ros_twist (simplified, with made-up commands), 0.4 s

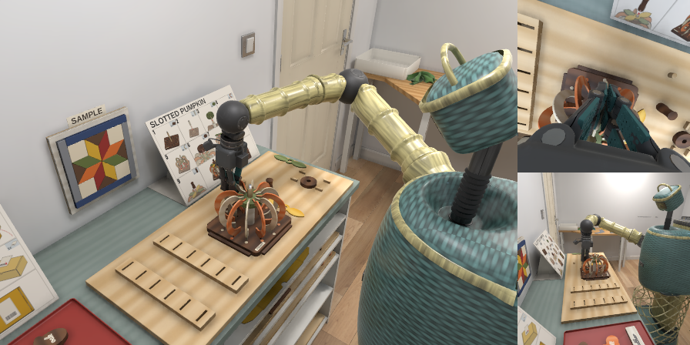R 646 -13 135, 7 0 -100, 0 -100 0, 3. Camera 37 721 803, 48 -69 -54, -82 -58 2

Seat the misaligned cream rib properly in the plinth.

twist: {linear: {x: 0.001, y: -0.001, z: 0.008}, angular: {x: 0.00, y: 0.02, z: 0.00}}
gripper: {position: 0.000}
